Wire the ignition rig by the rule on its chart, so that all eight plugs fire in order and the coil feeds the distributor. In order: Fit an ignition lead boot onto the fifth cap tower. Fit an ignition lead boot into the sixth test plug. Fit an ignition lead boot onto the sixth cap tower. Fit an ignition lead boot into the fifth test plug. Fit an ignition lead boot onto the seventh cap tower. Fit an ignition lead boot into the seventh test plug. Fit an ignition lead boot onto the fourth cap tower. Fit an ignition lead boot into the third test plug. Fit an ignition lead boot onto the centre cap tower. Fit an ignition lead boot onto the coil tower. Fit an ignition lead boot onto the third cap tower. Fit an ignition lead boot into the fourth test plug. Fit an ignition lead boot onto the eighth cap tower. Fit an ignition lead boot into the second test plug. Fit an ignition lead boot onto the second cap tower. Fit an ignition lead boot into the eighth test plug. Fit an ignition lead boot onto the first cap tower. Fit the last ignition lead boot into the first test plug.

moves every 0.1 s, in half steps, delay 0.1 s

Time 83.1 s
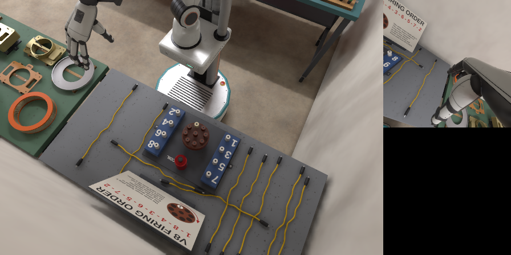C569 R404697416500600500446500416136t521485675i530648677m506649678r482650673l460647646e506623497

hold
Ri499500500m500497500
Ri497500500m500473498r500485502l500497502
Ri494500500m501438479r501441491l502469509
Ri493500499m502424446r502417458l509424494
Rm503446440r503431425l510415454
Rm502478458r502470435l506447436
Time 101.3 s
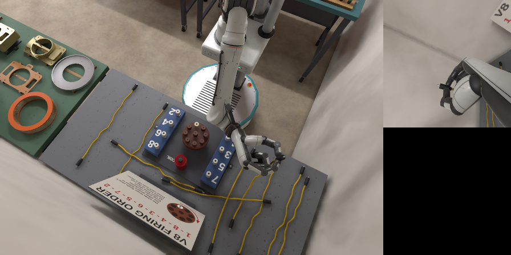C569 R577690300591475467466500406001t524551654i526581656m509564588r486561579l469560572e542634421

R472402504457568529500
R466400523454564545500
R455402540452556556500
R438408557451544563500
R421422569455534564500
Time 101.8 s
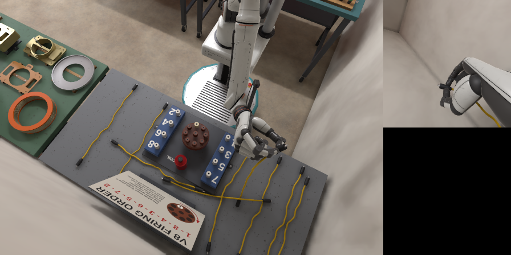C569 R564661302566481427433442454001t525551654i526581656m509564588r486561579l469560572e547623435

R403436574462526560500
R394450574471522552500
R390462573479520543500
R387468573485522538500
R387474576489522533500
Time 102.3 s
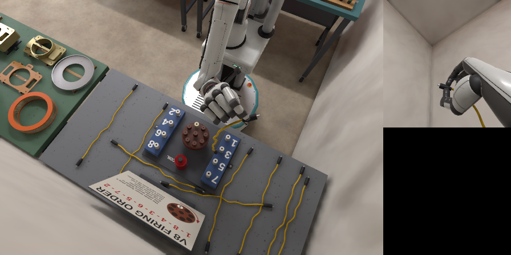C569 R536648321553491416465407488001t525550654i526581656m509564588r486561579l469560572e538617449

R390478579491524530500
R392482580494526530500
R398486583498526528500
R398490588500528527500
R400494592500530527500t503516493i503485493
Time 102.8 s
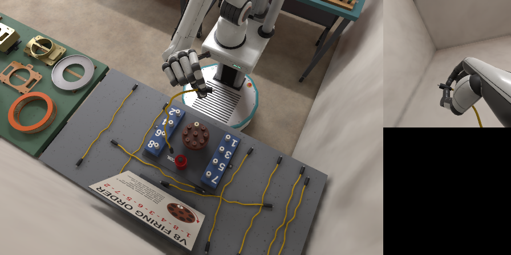C569 R508644339535498406488401498001t525550654i526581656m509564588r486561579l469560572e535614460

R407500594501532528500
R411506598506534529500
R417514600507534531500
R423526600507534534500
R430544598509534538500
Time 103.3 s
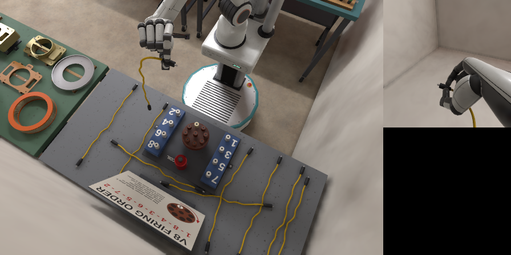C569 R481645365504506400514401495001t526550654i526581656m509564588r486561579l469560572e538612472

R439560593510534542500
R454586577510530542500
R470610557509522538500
R494626522508512527500
R516630488509502514500
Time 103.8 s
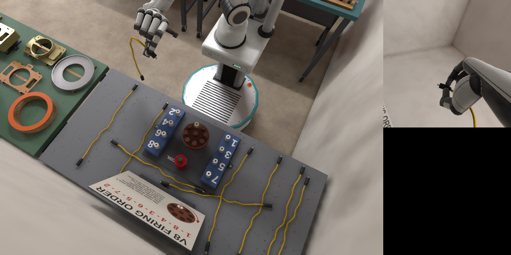C569 R464668388471508405547414479001t526550654i526581656m509564588r486561579l469560572e527614474

R538620459519494515500
R551604441532490521500
R563588431542488531500
R570580426548486536500
R572578424551484539500
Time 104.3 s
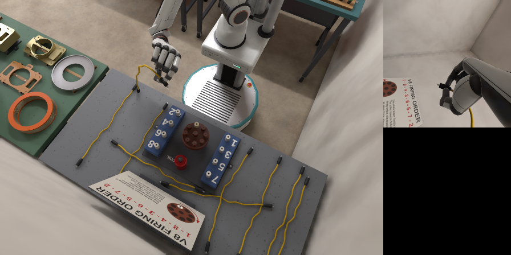C569 R477699373474524406566433465001t526550654i526581656m509564588r486561579l469560572e522616467

R571576422553484540500
R571576422553484540500
R571576422553484540500
R566576419547486535500
R558574418538490529500
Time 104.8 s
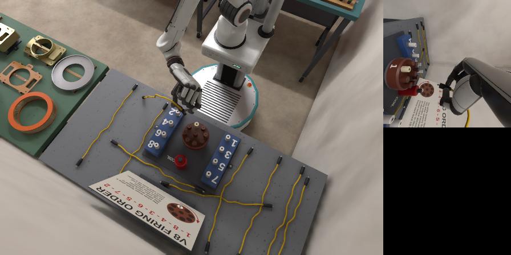C569 R496723352472554420588482457001t526550654i526581656m509564588r486561579l469560572e533614462

R543568426524492519500
R526556439510496509500
R509540457
R500524473
R495508487
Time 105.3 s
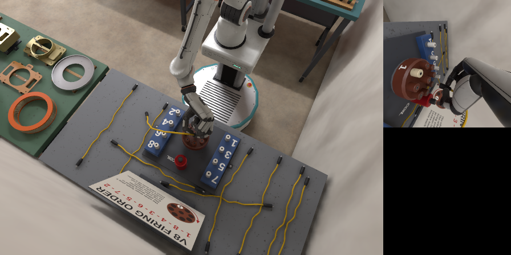C569 R504740335468562428591500459001t526550654i526581656m509565588r486561579l469560572e530619448

hold
R499496501500500500500t502514493i502486493
Rt501510495i501491495l500500499
Rt501507497i501494497
hold
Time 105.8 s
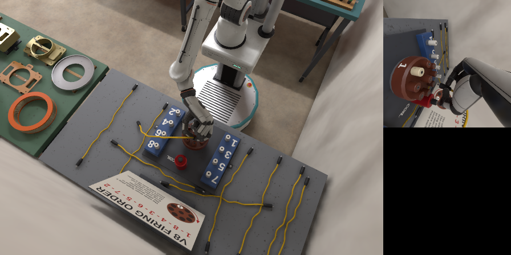C569 R504741334468562428591499459001t526550654i526581656m509564588r486561579l469560572e530619448

Ri501493497l501500500
hold
hold
hold
hold
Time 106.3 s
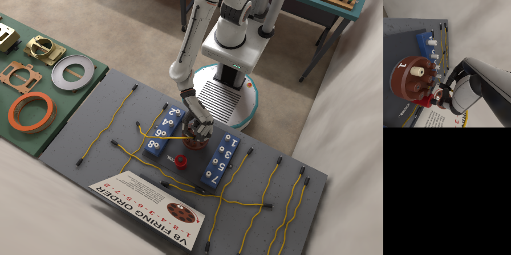C569 R504741334468562428591499459002t527550655i526581657m509564588r486561579l469560571e530619448

hold
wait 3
R499504499
R498510496
R497514494
R497516494
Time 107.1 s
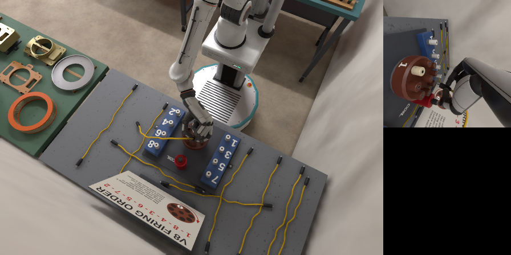C569 R503742333468562428591499459002t527550655i526581657m509565588r486561579l469560571e529621446

R498514493
R502508491
R504504490
R502504491499500501500
R503504503492500506500
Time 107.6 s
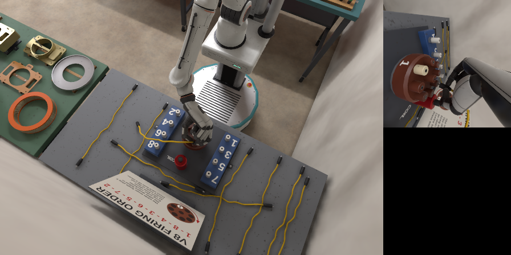C569 R503745330468562428591500459002t526550654i526581657m509565588r486561579l469560571e527622442

R506504511484498512500t500508497i501492496l500499501
R506502514478498515500t501509496i502490495
R506504514477500517500t501511495i502489494
R506506514478500518500t501513494i502487493l501500500
R505506513481498515500t502514494i503486493
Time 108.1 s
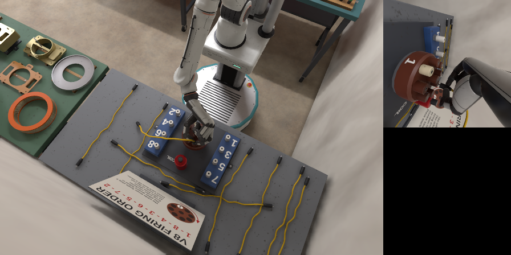C569 R504745332462545419591504460001t525550654i526581656m509564588r486561579l468559572e527623441

R503504508488500510500t502515493i503485492
R499502504
Rt502515493
hold
hold
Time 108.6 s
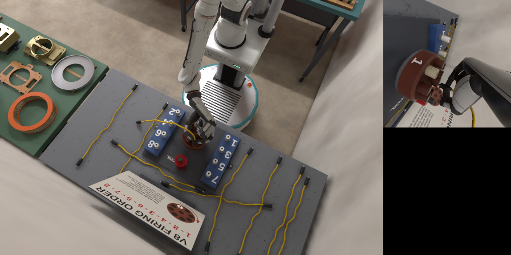C569 R505745333460536416591507459001t526551654i526581656m509564588r486561579l469559572e526624440

hold
hold
hold
R497508503498500496500
R496514504497500494500
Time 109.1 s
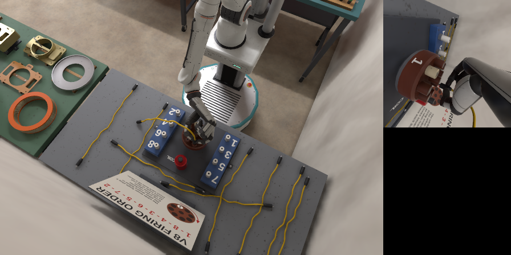C569 R505745333460536416591506460001t525551654i526581656m509564588r486561579l469559572e525624440

R494520503497500494500
R494522503498500493500
R494524503
R496520504
hold
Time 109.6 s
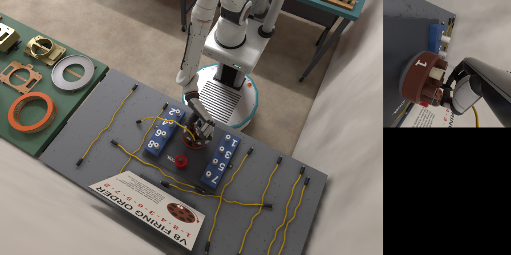C569 R504747333462536415592501460001t524551653i526581656m509564588r486561579l469559572e523627438

R497518503
hold
hold
hold
hold
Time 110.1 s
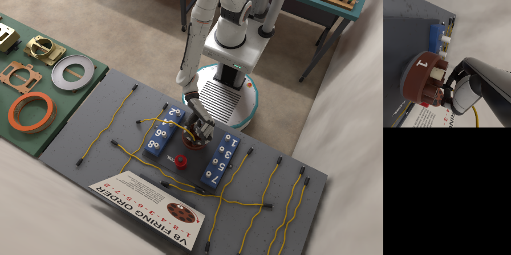C569 R504747333462537415592501460000t523551653i526582656m509564588r486561579l469559572e523627438

hold
hold
hold
R497508503
R497502503
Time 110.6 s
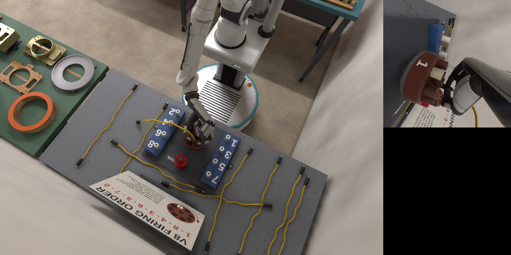C569 R504747333462537415592501460000t523551653i526582656m509565588r486561579l469559572e523627438

R497498503
R497494503t503515494i503484492
hold
hold
hold
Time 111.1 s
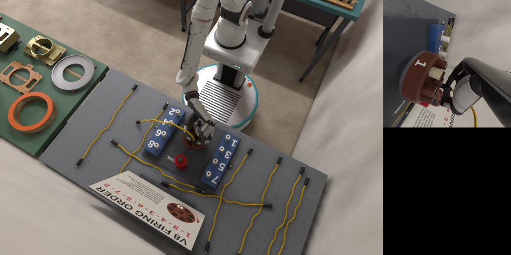C569 R504747333462537415591501460001t524551654i526581656m509564588r486561579l469559572e523626439

hold
hold
Rt501508497i502492496
R497496503t500500499i500499500
Rt500499500i500501500
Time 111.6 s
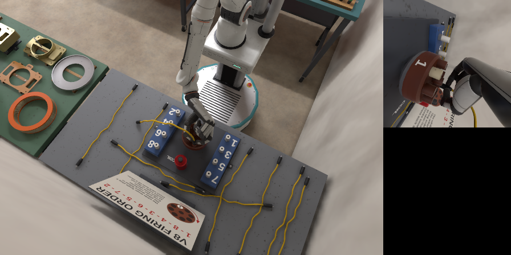C569 R504747333462537415591501460001t524551654i526582657m509564588r486561579l469559572e523626438

Rt500498500i500501500
Rt500498500i500501499
Rt500497500i500502500
Rt500494500i499506499m500498506r500498505l501498505
Rt500496500i499507499m500499508
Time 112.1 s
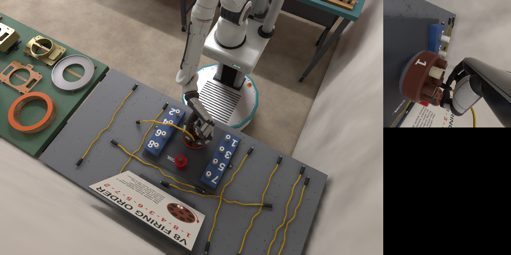C569 R504746333462537415591501460006t524547654i525586657m509564589r486561579l469559572e523626439

Ri499504499m500499508r500497510l501498508
Rm500500509r500499506l501499506
Ri500499501m500499508r500500505l500500504
R500498503m500500503r500500503l500500502
Rm500500503r500500503l500500502
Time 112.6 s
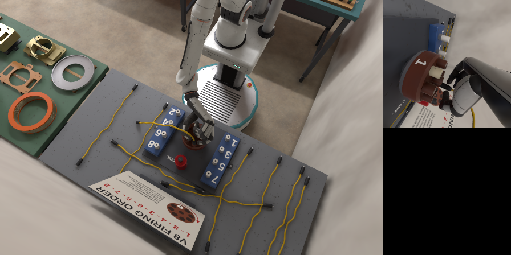C569 R504746333462537415591501460012t524544654i525591656m509562602r486558590l470556581e523626439

R500498506
R503498511r500499502l501499502
R508496518
R516492536
R523484558
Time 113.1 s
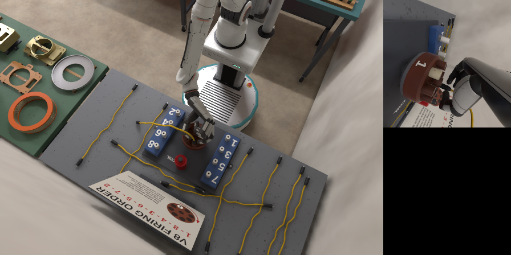C569 R504746335462537415591501460011t524544654i525590657m509562605r486557593l470555584e524625440

R517474567500492500500t500498500i500501499
R503472562500476497500
R483480557504464496500
R463494556510456495500
R443504554514450499500
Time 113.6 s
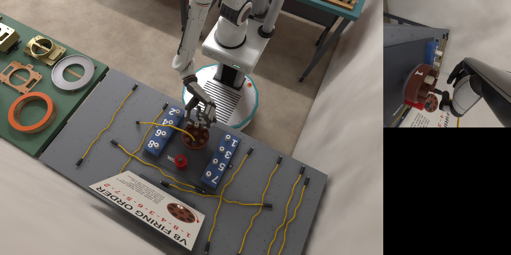C569 R507740352481538410598499479014t524542654i525591656m509562605r486557594l470555584e520621451

R425510553519444503500
R413510548523440507500
R410512540525442512500
R408514533526444516500
R406516528528448520500
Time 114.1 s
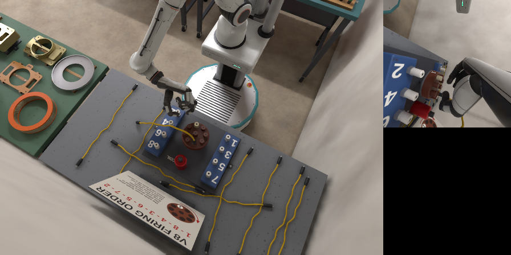C569 R490743364522552417596503528014t524542654i525591656m509562605r486557594l470555584e505631448

R406516526529450524500
R406518526534450528500
R408518524538452529500
R416518521537456531500
R427518518531460528500
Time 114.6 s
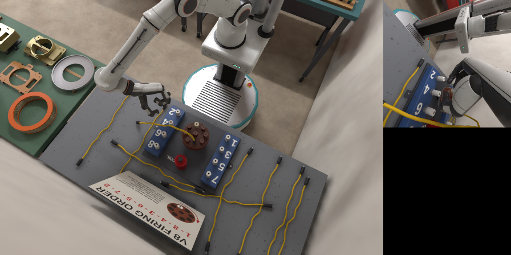C569 R465749374543578454569506573014t524542654i525591656m509562605r486557594l470555584e493651435

R445514512522468520500
R462510509515478513500
R476506505509488511500
hold
hold
